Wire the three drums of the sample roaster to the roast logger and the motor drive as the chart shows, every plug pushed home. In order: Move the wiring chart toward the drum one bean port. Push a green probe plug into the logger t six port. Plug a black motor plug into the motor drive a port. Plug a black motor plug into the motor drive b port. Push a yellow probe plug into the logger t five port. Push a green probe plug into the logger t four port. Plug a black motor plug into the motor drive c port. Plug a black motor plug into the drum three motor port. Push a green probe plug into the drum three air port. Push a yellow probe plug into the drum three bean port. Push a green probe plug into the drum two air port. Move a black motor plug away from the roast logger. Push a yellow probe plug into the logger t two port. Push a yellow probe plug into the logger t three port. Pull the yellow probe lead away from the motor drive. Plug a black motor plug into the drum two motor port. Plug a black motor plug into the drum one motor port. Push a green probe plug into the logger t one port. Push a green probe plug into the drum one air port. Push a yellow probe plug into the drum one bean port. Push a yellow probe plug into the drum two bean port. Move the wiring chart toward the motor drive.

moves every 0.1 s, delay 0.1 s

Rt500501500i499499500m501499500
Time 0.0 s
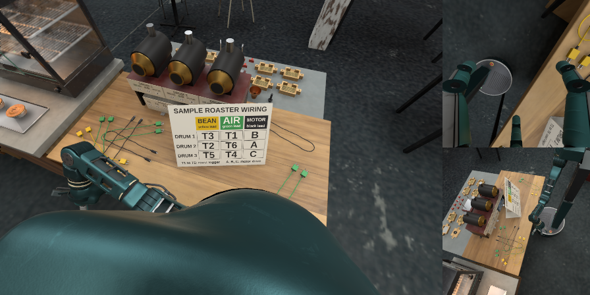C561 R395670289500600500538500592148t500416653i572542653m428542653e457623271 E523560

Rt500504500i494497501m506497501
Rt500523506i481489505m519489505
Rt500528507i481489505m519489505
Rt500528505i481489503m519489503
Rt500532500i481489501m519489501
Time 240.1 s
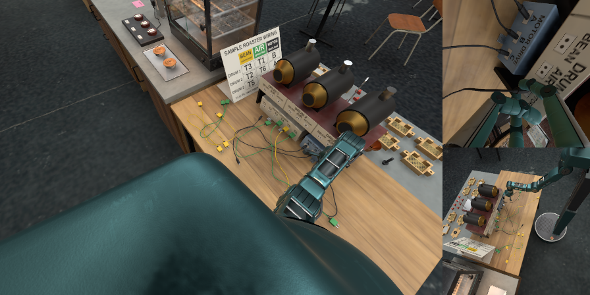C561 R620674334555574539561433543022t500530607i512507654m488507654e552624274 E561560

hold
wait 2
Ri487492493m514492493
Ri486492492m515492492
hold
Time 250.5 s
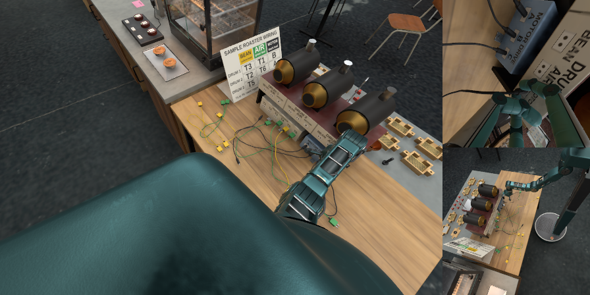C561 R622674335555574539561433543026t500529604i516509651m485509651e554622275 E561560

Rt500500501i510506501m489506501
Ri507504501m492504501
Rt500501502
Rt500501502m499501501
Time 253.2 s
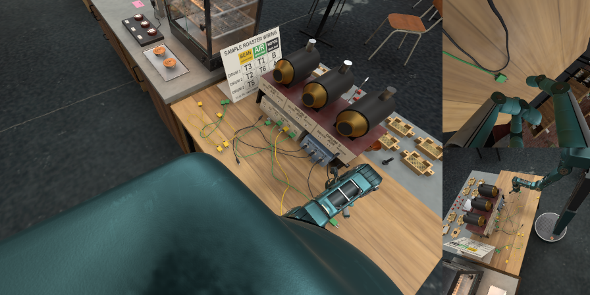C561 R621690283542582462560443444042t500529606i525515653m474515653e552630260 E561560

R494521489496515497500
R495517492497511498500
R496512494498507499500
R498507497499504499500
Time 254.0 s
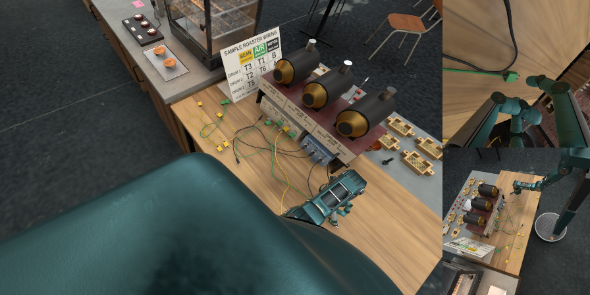C561 R619697279537579452549439437042t500529606i525515653m474515653e551630261 E561560

hold
R500500500
hold
hold
R499504499
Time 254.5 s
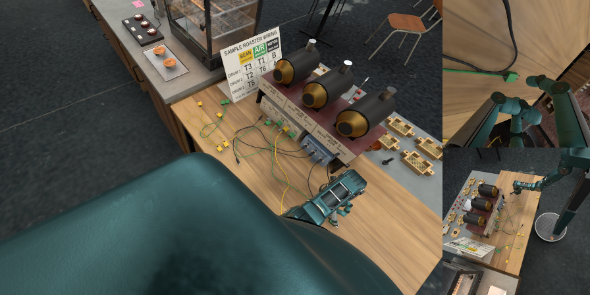C561 R619697279537579452549439437042t500529606i525515653m474515653e551630261 E561560

R499508498500499500500
R499513497500498500500
R499516497
R499517498500499500500
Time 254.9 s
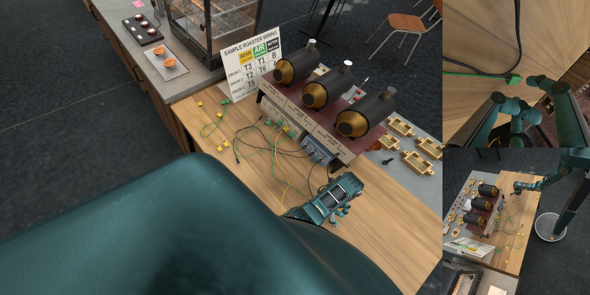C561 R618703278538579453550439438042t500529606i525515653m474515653e551631260 E561560

R500515499
R500512499500499500500
R500509500
R500506500
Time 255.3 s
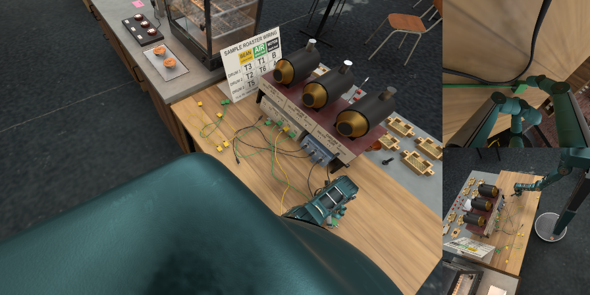C561 R618708278539579453551439439042t500529606i525515653m474515653e552630261 E561560

R500504500
hold
hold
hold
R499500502
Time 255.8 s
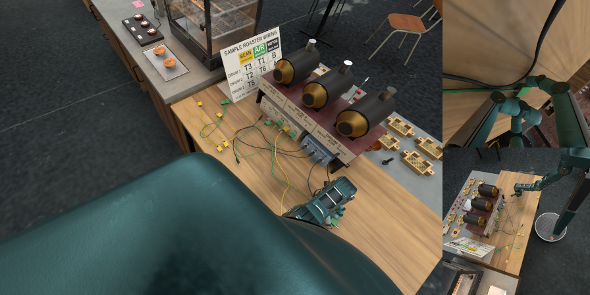C561 R618709278539579453551439439042t500529606i525515653m474515653e553629261 E561560

R499500504501499500500
R499500504
R499500502
hold
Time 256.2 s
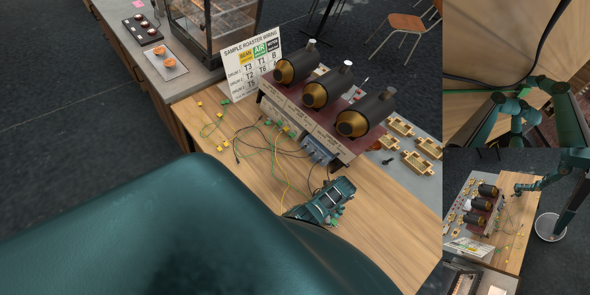C561 R618709279539580454551440439042t500529606i525515653m474515653e552629261 E561560

hold
hold
R500500499499500500500
R500500498499501499500
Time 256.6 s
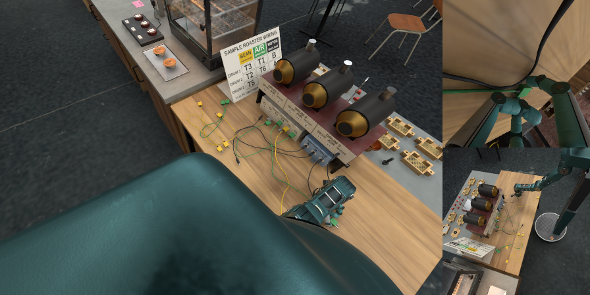C561 R618709279539579453551439439042t500529606i525515653m474515653e552629262 E561560

R500500498499501499500
R500500498
hold
hold
hold
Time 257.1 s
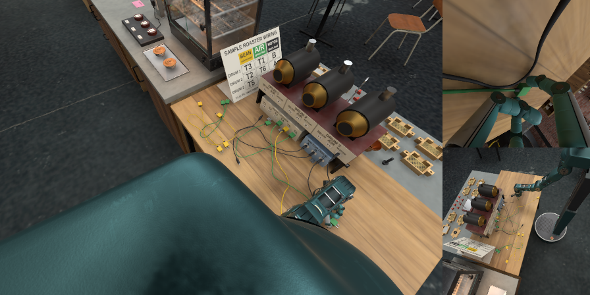C561 R618709278539579453550438439042t500529606i525515653m474515653e552629261 E561560

R501500498
R501500497500501500500
hold
R500500499
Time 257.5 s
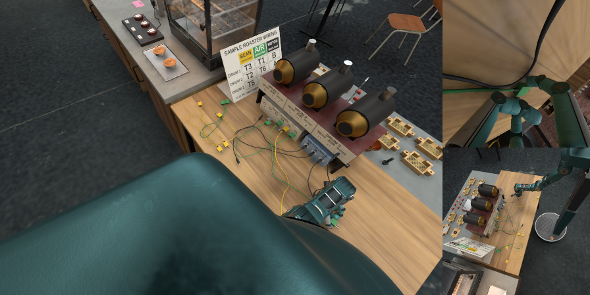C561 R618709278539579452550438439042t500529606i525515653m474515653e552629261 E561560

R501500499
hold
hold
hold
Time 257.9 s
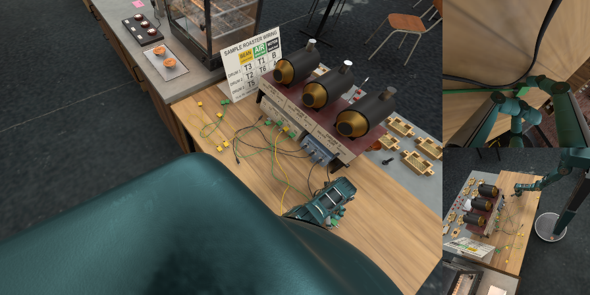C561 R619709277539579452550438439042t500529606i525515653m474515653e553629261 E561560

hold
Ri492496502m508496502
Ri484491493m516491493
Ri483490492m517490492
Ri483490491m517490491
Ri484491491m516491491
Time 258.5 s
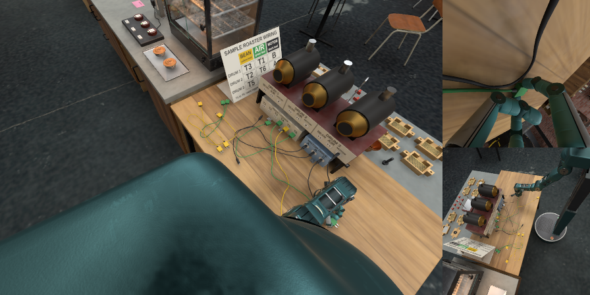C561 R619709277539579452550438439031t500529606i518510651m482511651e553629261 E561560

hold
hold
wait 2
R499496500
R499491500
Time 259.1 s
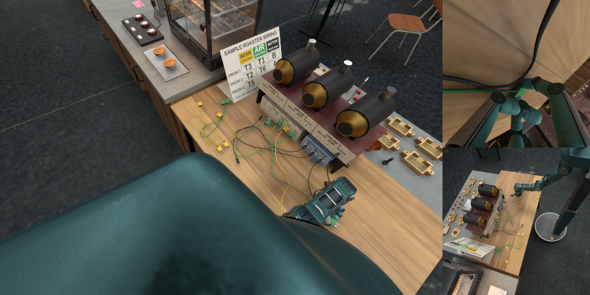C561 R618708277539579452550438439031t500529606i518510651m482510651e552630261 E561560

R499485500500499500500
R498481500500497499500
R495478500499493499500
R492476502499488499500
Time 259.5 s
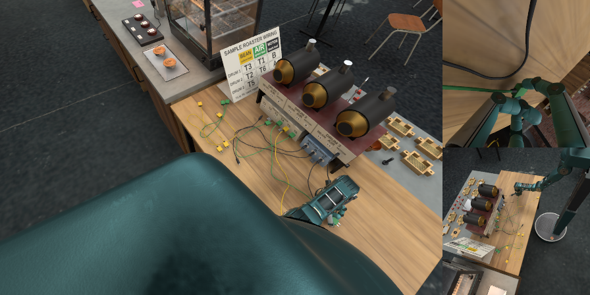C561 R618702277541579454551438440031t500529606i518510651m482510651e548633258 E561560

R488475504499484498500
R485473507499481497500
R482468516499477496500
R481464526498473494500
